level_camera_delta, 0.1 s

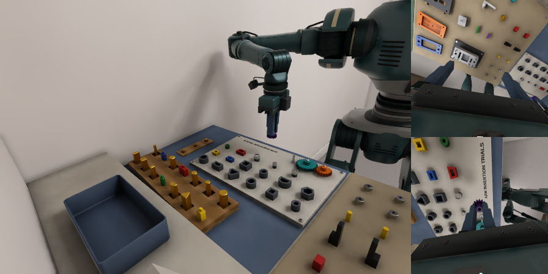R 187 319 660, 0 100 1, 65 -1 76, 15. L 416 149 246, 0 100 0, -83 0 56, 110. Base. Camera 420, -4 44 90, 100 8 0

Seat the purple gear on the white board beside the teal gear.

R537505459499492501493 B500500500
